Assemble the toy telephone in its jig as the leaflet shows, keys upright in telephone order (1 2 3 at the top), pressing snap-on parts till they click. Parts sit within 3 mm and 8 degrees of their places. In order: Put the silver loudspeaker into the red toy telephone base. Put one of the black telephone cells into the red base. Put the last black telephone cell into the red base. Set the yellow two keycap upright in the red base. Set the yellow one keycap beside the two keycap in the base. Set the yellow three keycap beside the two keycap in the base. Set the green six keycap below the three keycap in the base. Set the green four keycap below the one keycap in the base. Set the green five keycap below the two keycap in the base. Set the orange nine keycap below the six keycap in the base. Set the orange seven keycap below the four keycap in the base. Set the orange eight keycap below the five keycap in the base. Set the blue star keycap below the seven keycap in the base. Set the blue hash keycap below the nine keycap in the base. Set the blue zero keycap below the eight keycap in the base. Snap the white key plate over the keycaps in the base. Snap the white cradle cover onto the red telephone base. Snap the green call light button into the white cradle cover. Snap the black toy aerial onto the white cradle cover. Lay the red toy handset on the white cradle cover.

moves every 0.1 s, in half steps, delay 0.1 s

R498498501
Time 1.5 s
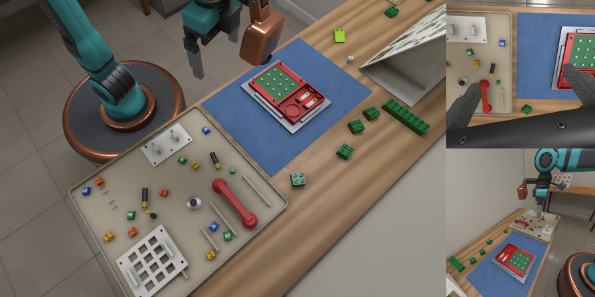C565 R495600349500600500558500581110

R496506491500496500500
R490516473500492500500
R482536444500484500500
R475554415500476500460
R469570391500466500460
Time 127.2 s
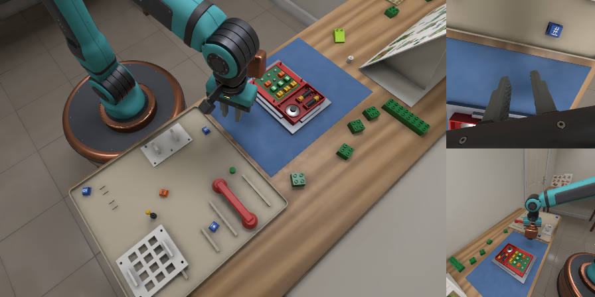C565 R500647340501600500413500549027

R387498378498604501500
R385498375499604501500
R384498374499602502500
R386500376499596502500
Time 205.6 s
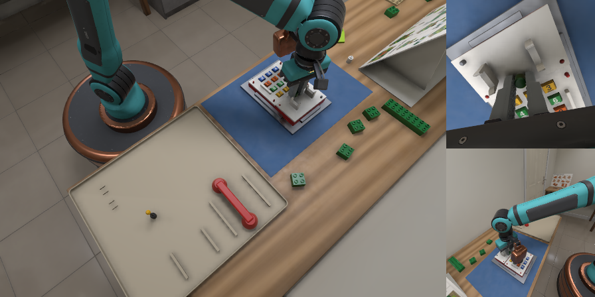C565 R548652363500600500409500459015

R498498499500500500506
R498500499
hold
hold
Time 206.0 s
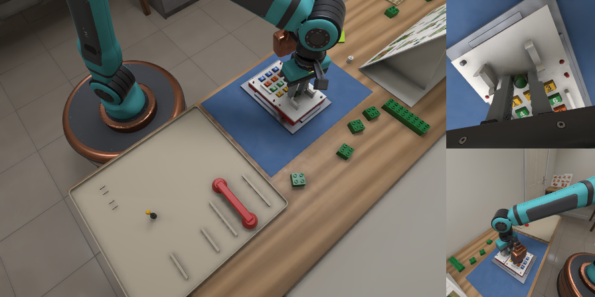C565 R548652363500600500409500459021

hold
R497484501
R497470501
R497450501
R492438494
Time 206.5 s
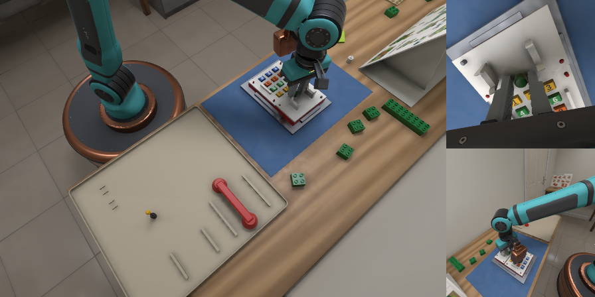C565 R548650363500600500409500459021

R462440468500502500500
R428452437500504500500
R396468410500506500500
R378482394500508500507
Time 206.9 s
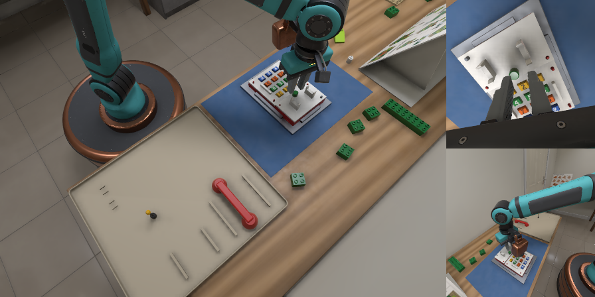C565 R544642360500600500408500460021

R372492388500510500500
R370496385498510499500
R370496385497510501500
R369498385497510501500
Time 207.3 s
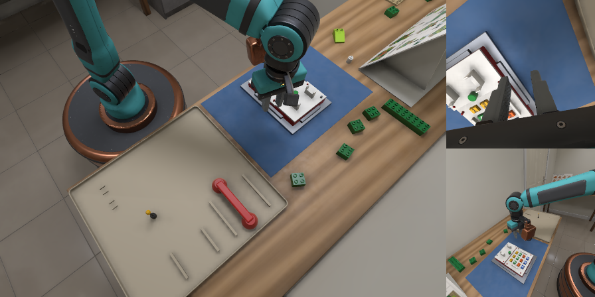C565 R526640343500600501407501464028

R368498385499512502500
R369498385499512502500
R368498385499512502500
R369498386497512501500
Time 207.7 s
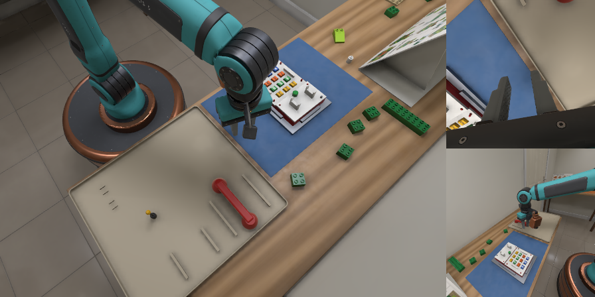C565 R506640325500600501405501469028

R367498386498512501500
R369500385498512501500
R370500386499510502500
R370500386500510502500
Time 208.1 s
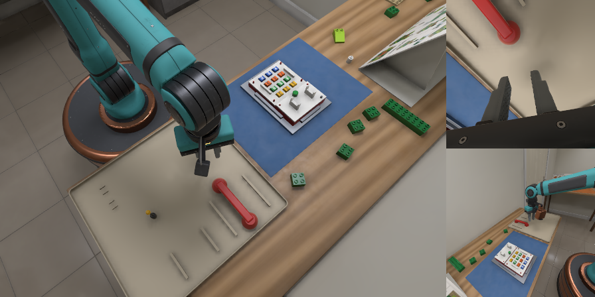C565 R486640308500600500403501475028

R373500389500510502500
R377502392498510502500
R390508403498508502500
R406514418498508502500
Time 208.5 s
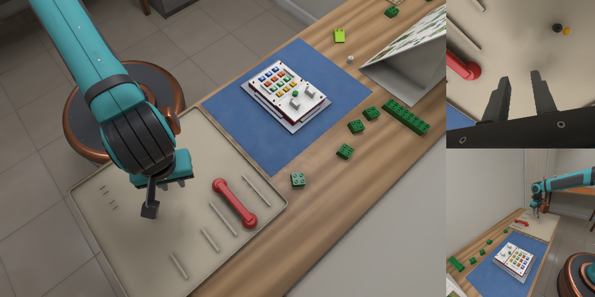C565 R467640290500600501402501480028

R432520440
R454524461
R475520479
hold
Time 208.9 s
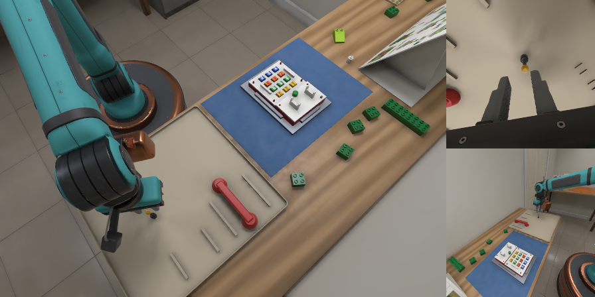C565 R454643279500600500401500483028

hold
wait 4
R499498504
R501496506
hold
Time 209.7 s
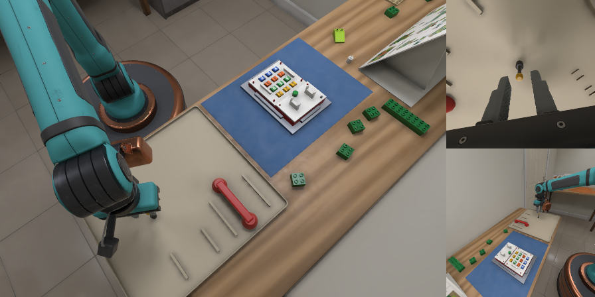C565 R453645278500600500401500484028

hold
hold
R500498502
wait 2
R500502502
R501510504
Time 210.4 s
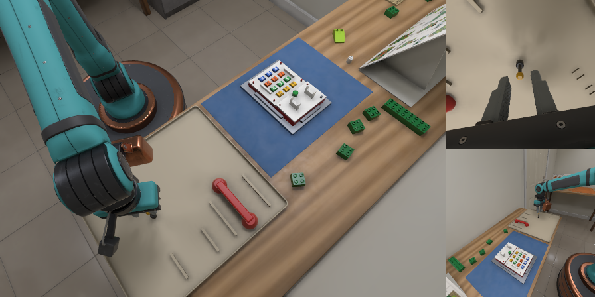C565 R453645278500600500401500484028

R501530504
R501548504
R500556502
R500556502
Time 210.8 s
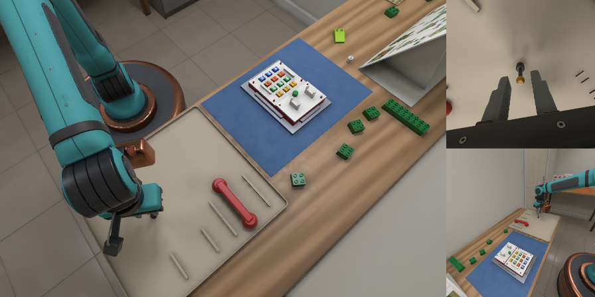C565 R453650278500600500401500484028

R500548502
R499540504
R500530502
R500522502
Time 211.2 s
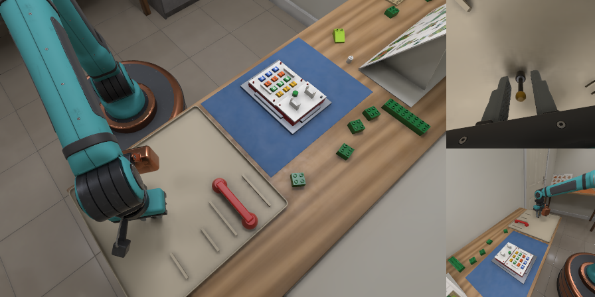C565 R453658278500600500401500484028

R500512502
hold
hold
hold
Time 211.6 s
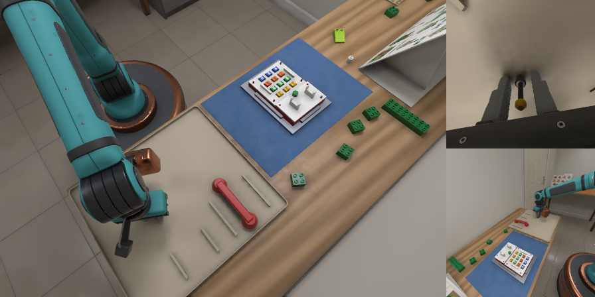C565 R453660278500600500401500484028

R500498502500500500472
hold
hold
hold
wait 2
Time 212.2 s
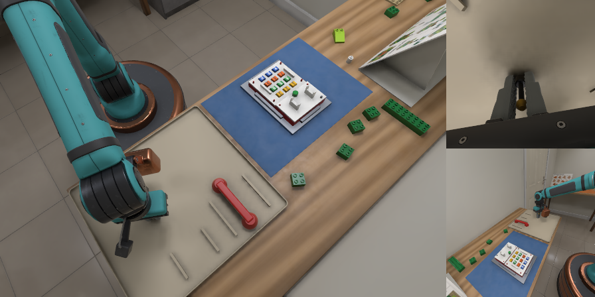C565 R453660278500600500401500484013

R500494502
R500482502
R500466502
R500442502
R503424507
R527406523500494500500
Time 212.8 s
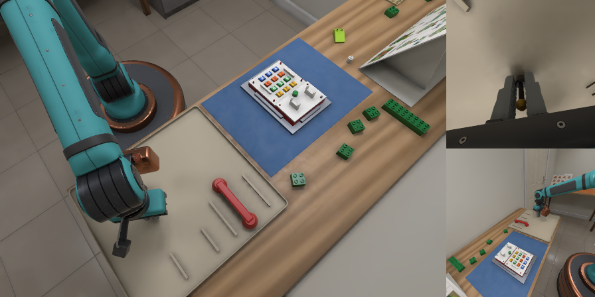C565 R453657278500600500401500484013

R556398544500488500500
R592416570500480500500
R618444587500476500500
R634472600500474498500
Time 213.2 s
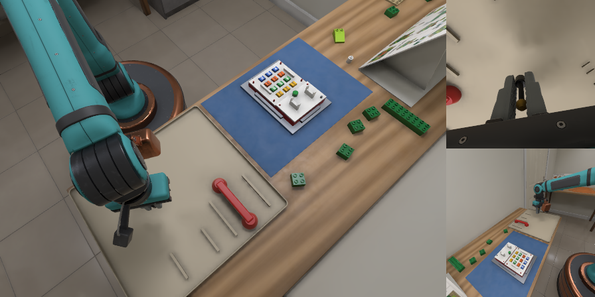C565 R460642283499600500402499479013

R641488605500474498500
R642494607501472498500
R644496608501470498500
R644498608501470498500
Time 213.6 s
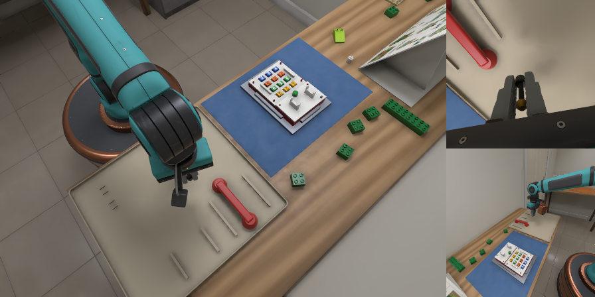C565 R481639298499600500406499466013

R646498608501470498500
R644500608501470498500
R645500607501468498500
R644500608501468498500
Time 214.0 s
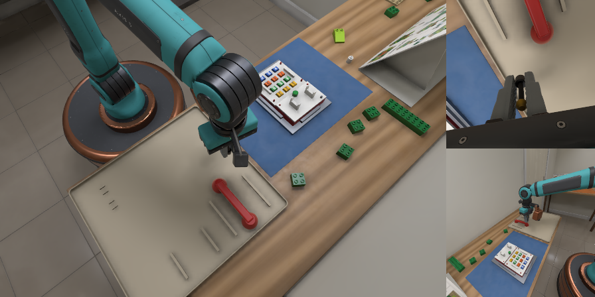C565 R503639314499600499413499451013

R645500608501468498500
R645500607501470498500
R645500607501470498500
R644498608501470498500
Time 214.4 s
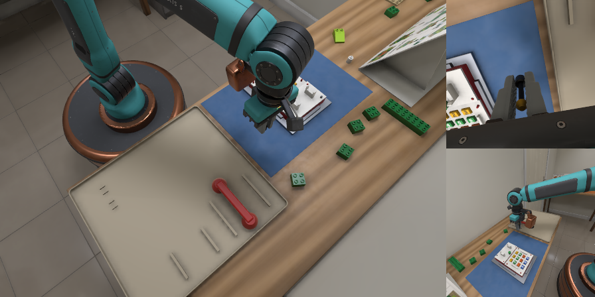C565 R525639330500600499422499437013

R644498606501470498500
R642502606501472499500
R638506603501476499500
R623516591501478499500
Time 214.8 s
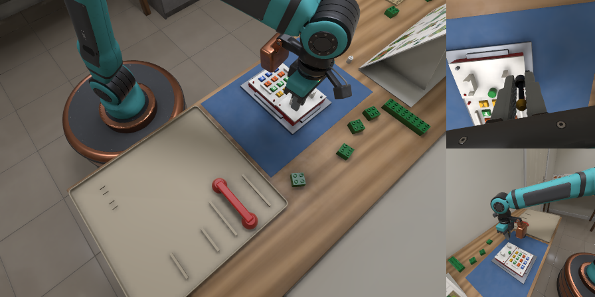C565 R547639347500600499433499426013

R602526576502482499500
R569538550
R536546528
R513538510
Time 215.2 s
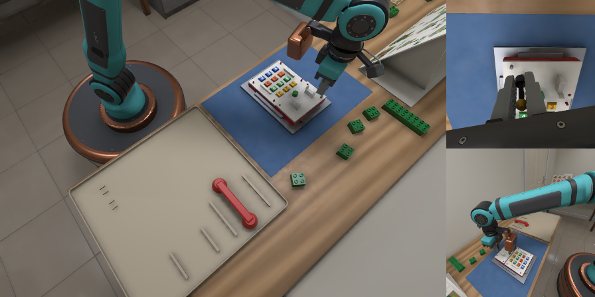C565 R565642359500600500441500420013

hold
hold
hold
hold
